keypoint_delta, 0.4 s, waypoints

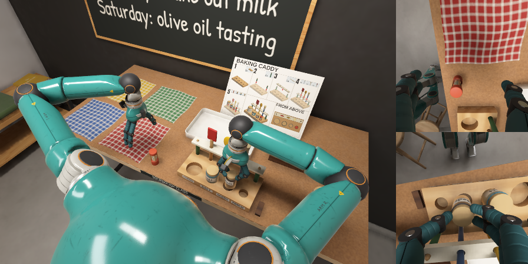R 122 707 482, -1 100 -1, -82 -1 57, 29, tips 0 -24 145, 12 21 146, -12 24 147. L -233 682 670, -1 100 0, 57 1 82, 126, tips 0 75 145, 12 -74 147, -12 -74 147. Base. Camera 828, 0 71 70, 100 0 0

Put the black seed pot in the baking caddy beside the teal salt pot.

R497503502487499509511499492t500516494i500490497m500487496 L500499500 B500500500
